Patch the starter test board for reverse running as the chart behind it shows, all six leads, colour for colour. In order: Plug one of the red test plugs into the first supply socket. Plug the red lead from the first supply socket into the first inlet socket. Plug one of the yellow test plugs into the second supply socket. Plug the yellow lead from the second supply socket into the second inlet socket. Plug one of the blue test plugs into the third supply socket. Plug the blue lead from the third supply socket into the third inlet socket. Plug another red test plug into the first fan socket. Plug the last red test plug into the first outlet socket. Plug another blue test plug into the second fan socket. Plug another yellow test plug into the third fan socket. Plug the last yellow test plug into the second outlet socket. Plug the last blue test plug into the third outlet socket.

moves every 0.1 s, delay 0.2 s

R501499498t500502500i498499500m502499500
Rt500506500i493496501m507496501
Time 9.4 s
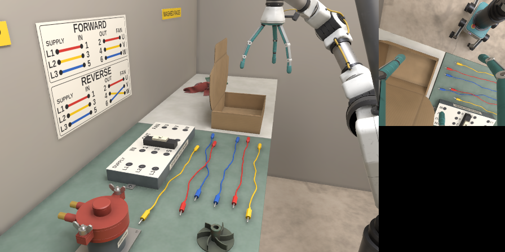C523 R572553521500600500453500412175t500404700i583548700m417548700e643521557

Rt500524505i477487506m523487506
Rt500528506i476486506m524486506
Rt500528505i475486505m525486505
Rt500528502i475486502m525486502
Rt500528501i475486501m525486501
Rt500528499i478487499m522487499
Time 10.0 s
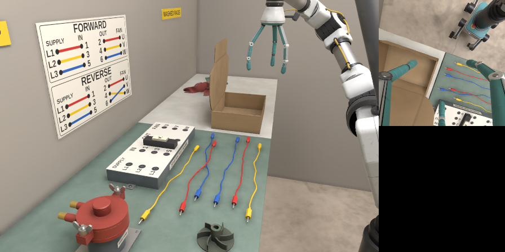C523 R573553521500600500453500412119t500434705i557533706m443533706e643521557

Rt500528497i484490498m516490498
Rt500527495i489494497m511494497
Rt500527493i492495496m508495496
Rt500526491i493496496m507496496
Rt500525490i494497496m506497496
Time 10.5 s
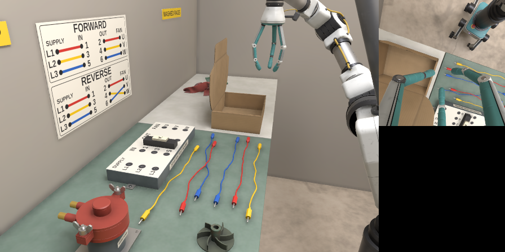C523 R573553521500600500453500412040t500480703i526515705m474515705e643521557

Rt500524488
Rt500521488
Rt500514490
hold
R500498498
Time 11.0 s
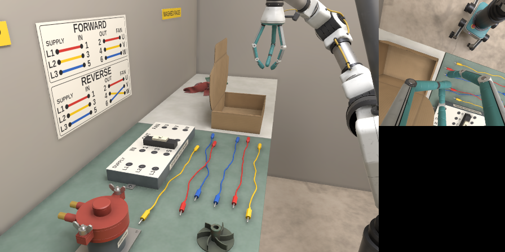C523 R573553521500600500453500412027t500520686i517510700m483510700e643521557

R501497497
hold
hold
hold
hold
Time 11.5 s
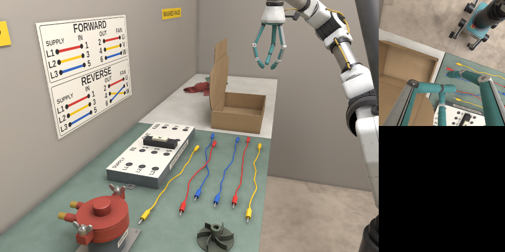C523 R573552521500600500453500412032t500527681i517510699m483510699e643521556

R501497498
R502492498e503495500
R503484497501500501500e505488498
R504476496e507480495
R503470496e505476494
R501466498e504473493
R501464498e504471492
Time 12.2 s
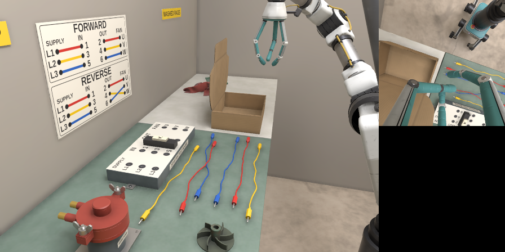C523 R574548520499600500453500412032t500527681i517510699m483510699e644517555

R501466498500500501500e504472493
R501469498e504474494
R500473499e504476495
R500473499e503476495
R500474499e503475495
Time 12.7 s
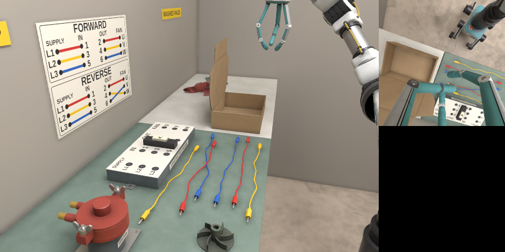C523 R574534520499600500453500412032t500527681i517510699m483510699e646505551

R500471499e503474494
R500472498e503475494
R499475499e502477495
R499477499e502478496
R499476499e502477496
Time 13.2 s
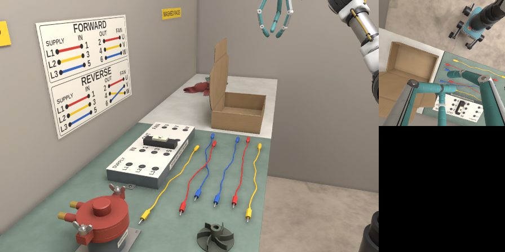C523 R574523520499600500453500412032t500527681i517510699m483510699e647494548

R500475498500500500500e502476496
R500473498e501475495
R499475499500500499500e501476496
R498475500e501476496
R498477500e501477497
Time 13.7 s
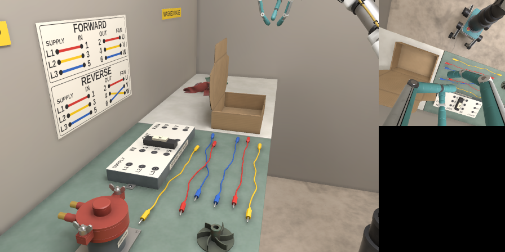C523 R574513520499600500453500412032t500527681i517510699m483510699e648484546

R499481499e502478499
R499487499e502485500
R499494499500500500500
hold
hold
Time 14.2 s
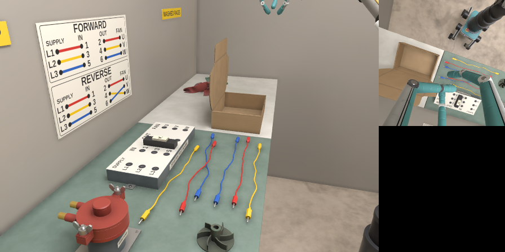C523 R573505521500600500453500412032t500527681i517510699m483510699e648474544

hold
hold
B501502501
B503510505
B507522511
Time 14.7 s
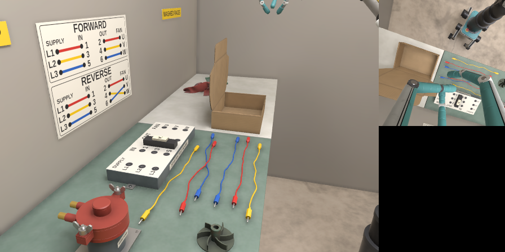C523 R572505521500600500452500412032t500527681i517510699m483510699e648473544

B511536517
B515547522
B517555526
B519559529
B519559530
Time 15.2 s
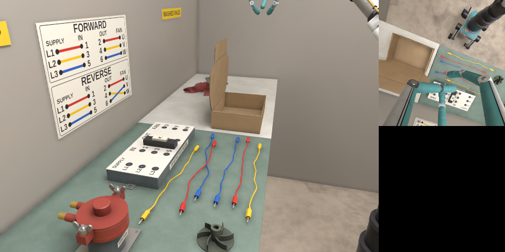C523 R558505508500600499457499410032t500527681i517510699m483510699e630472533

B518556528
B516550525
B514542521
B510531517
B506519510
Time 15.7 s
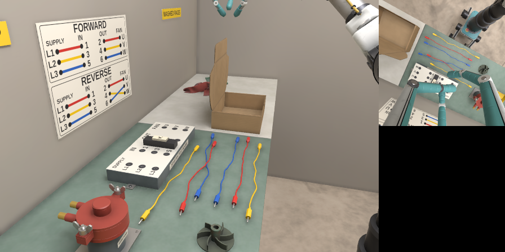C523 R524505469500600500467501406032t500527681i517510699m483510699e593473504

hold
hold
hold
hold
hold
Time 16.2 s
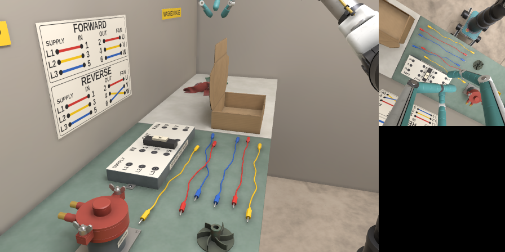C523 R518505462500600500469500405032t500527681i517510699m483510699e589474500

hold
hold
hold
hold
hold
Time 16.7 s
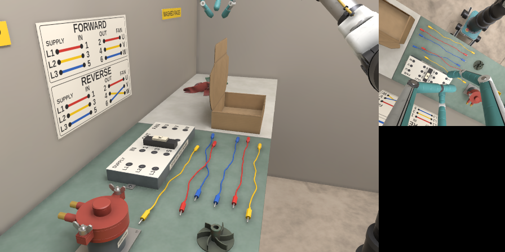C523 R518505462500600500469500405032t500527681i517510699m483510699e588473499

hold
R500500498
R497505497
R491512495499499500500
R485523493498498500500
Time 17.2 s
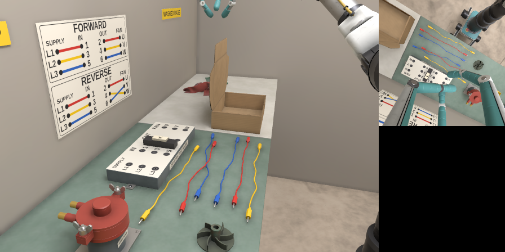C523 R518505462500600500469500405032t500527681i517510699m483510699e588473499

R478533490497498501500e485520507
R473544487496497501500e481527509
R470553484495497502500e478533511
R468563480494496502500e476539512
R467570476492496502500e476544512
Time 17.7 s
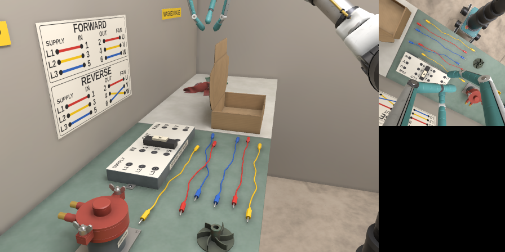C523 R511515460499600497471497404032t500527681i517510699m483510699e583478500

R468577472491496502500e477548512
R471581468489497503500e477553511
R475583464488497503500e479558511
R481583461487497504500e483560511
R486582459487497504500e487562510
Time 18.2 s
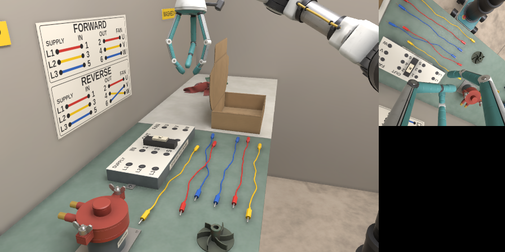C523 R498544450498599486477486404032t500527681i517510699m483510699e573495504

R491579457486498504500e490562508
R496574456486499503500e493561506
R499567457486499503500e497558505
R503560459486500503500e501555504
R506552462487500503500e505551504
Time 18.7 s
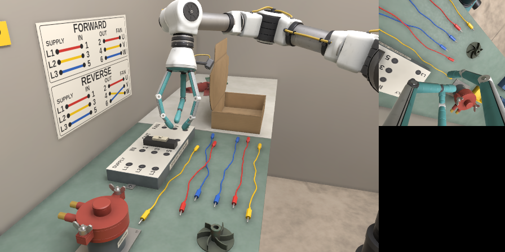C523 R491578432494595468481468407032t500527681i517510699m483510699e567519507

R507544466488501503500e506545503
R508536470490501502500e506538502
R507528474491501502500e506532501
R506520480493501501500e506525501
R505513486e505517501
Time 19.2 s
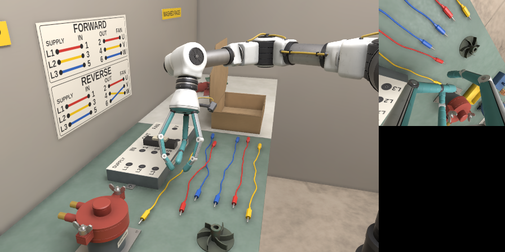C523 R492599417490587452483451414032t500527681i517510699m483510699e567539508

hold
R502502496499500501500
hold
hold
R500498499500500500500
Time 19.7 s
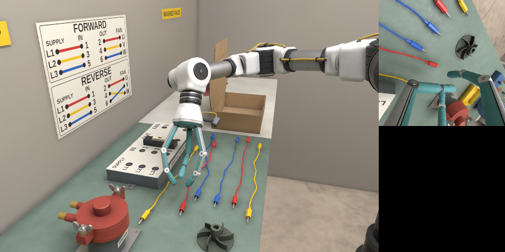C523 R493604411489584447483446418032t500527681i517510699m483510699e568545508

hold
R500502499
R501513500
R502526502
R503538504500501500500
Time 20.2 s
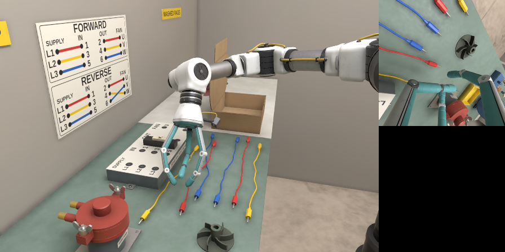C523 R493605411489584447483445418032t500527681i517510699m483510699e568546508

R503543505
R502539503
R502530501
R501517499
hold
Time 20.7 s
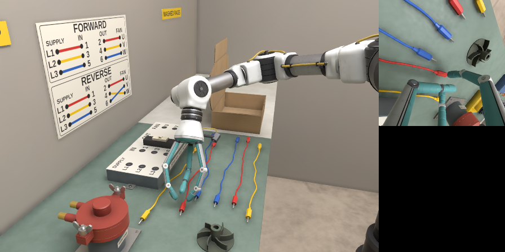C523 R494618413489584447482445418032t500527681i517510699m483510699e570552508

hold
hold
hold
Ri489493498m511493498
hold
Ri489493498m511493498
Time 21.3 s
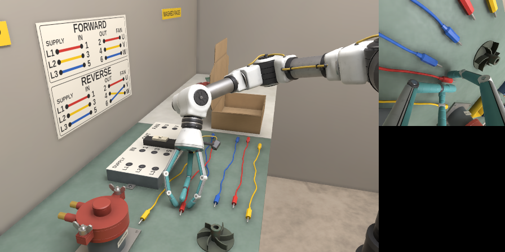C523 R494623413488584447482445418029t500527681i515509699m485509699e571554508

Ri488494497m512494497
Ri487494496m513494496
Ri487495496m512495496
Ri488496496m512497496
Ri488497496
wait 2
R501490500
R500477500502499500500
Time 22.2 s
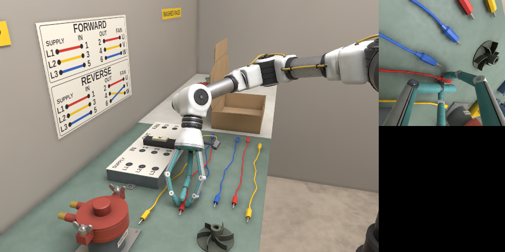C523 R494623413488584446482445418020t500527681i510504699m490504699e571554508

R495461502506496502500
R489451506512492504500
R482453510520488506500
R477460513526484508500
R475467515530481510500
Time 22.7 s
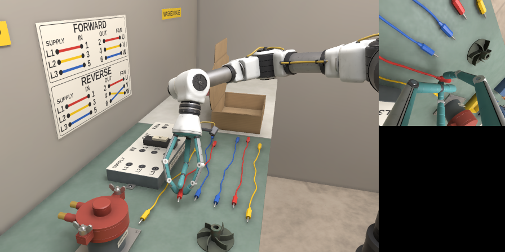C523 R492611415489587453488451413020t500527681i511503699m490503699e568548508

R474470516532480511500
R473471518532480511500
R473473518532480511500e475455471
R473477518532480511500
R474481518532480511500
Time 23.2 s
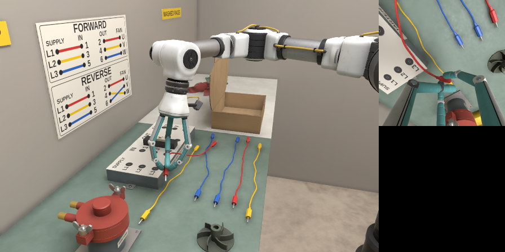C523 R481599424484598488517491402020t500527681i511503699m490503699e555530498

R474486518532481511500
R474491519532481511500
R473496520532480511500
R473500521532480511500
R473504522532480511500
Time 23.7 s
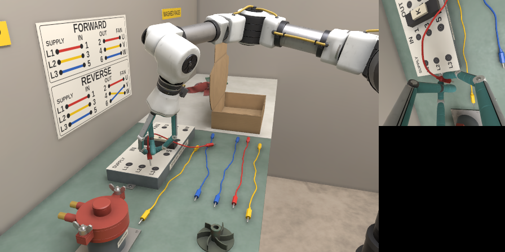C523 R469593435468591525541538417020t500527681i511503699m490503699e547515487

R473506522532480511500
R474511521529482510500
R476515520525484509500
R481521515517489506500e493508491
R487523511e494510493
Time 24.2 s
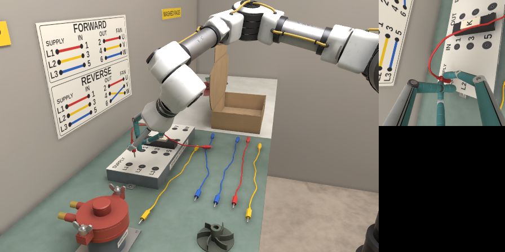C523 R456594446446568549551573455020t500527681i511503699m490503699e543510479

R493517505e496509496
hold
hold
hold
hold
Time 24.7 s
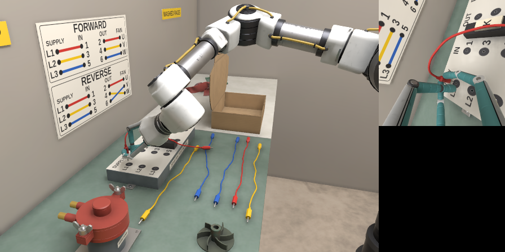C523 R451601450440560552551579467020t500527681i511503699m490503699e540513476

R504500497500500503500
R506501495500500505500
R506503495500500505500
R504503497
R502505498
R501506499
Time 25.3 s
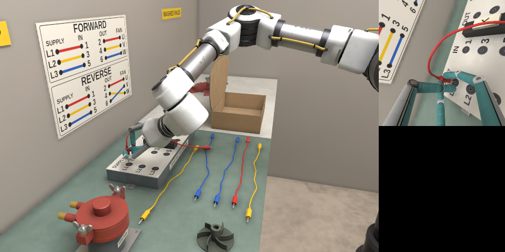C523 R452602449437558552548581467020t500527681i511503699m490503699e540514476

R501508499
R502508499501499500500
R503508500501493500500
R504507501501486500500
R504507503500480500500
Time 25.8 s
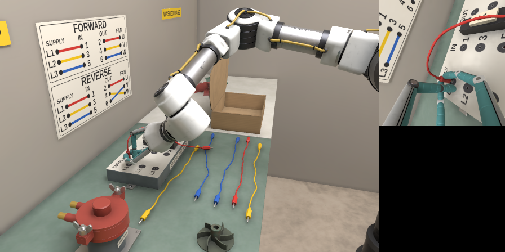C523 R452604449437557552547582467019t500527681i511503699m490502699e540516476

R504507503500479500500
R503506502500484499500
hold
hold
hold
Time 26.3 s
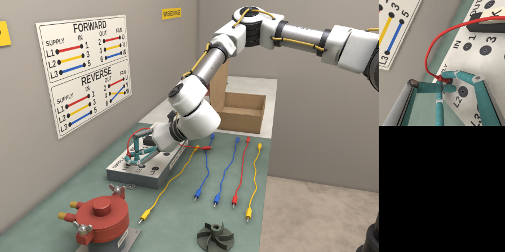C523 R453607449426557537553582479019t500527681i511500698m490499698e546515485

hold
hold
Ri509505500m492505499
Ri508504499m493504498
Ri507504498m493504498
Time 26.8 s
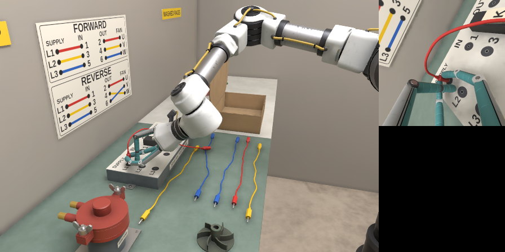C523 R453607449426557535554582481019t500527681i511500698m490499698e546515486

Ri505505500m492506501
Ri501505502m497506503
Ri499504502m500505503
Ri498502502
Rm502501501
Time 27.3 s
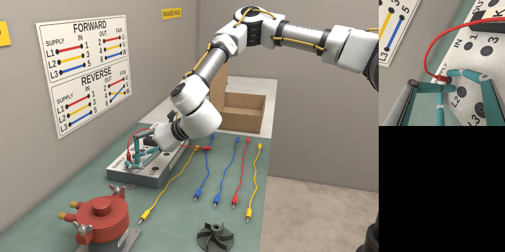C523 R453608449426557534554582481034t500527681i520508698m480508698e546515486

hold
Ri499501500
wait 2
R498487500498501500500e504490503
R494475502497501499500
R487469506496502499500
R483475508496502499500
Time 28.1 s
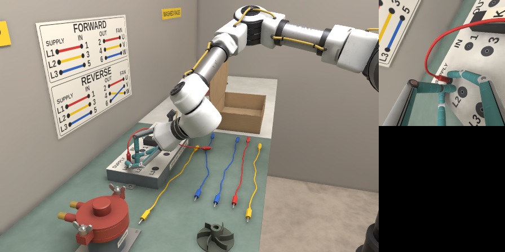C523 R452606449426558534554582480032t500527681i517510700m482510700e547514486

R484486506497502499500
R490497503
R496504500
R499506499
R501507499
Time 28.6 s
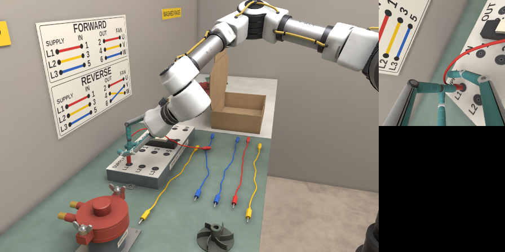C523 R447600452428560533555580475032t500527681i517510700m482510700e549510488

R501507499
R502508499t500501500
R503510499t500503500
R503512498t500506499
R504513498t500508498
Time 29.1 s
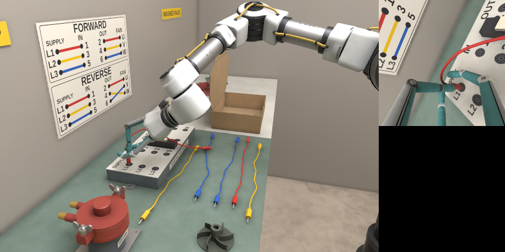C523 R447601452427560533555580475031t500525682i517510700m482510700e548512488

R502512499t500510496
Rt500511494
Rt500513491
Rt500514488
hold
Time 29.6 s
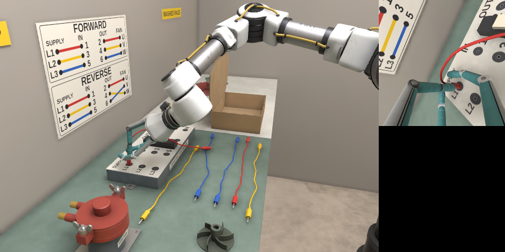C523 R448602452427560533555580475031t500526684i517510700m482510700e548513488

Rt500514488
R505504497t500514489e500498500
R508494496t500514490e503492502
R518484492t500512493e506485503
R530470488500499500500t500496504
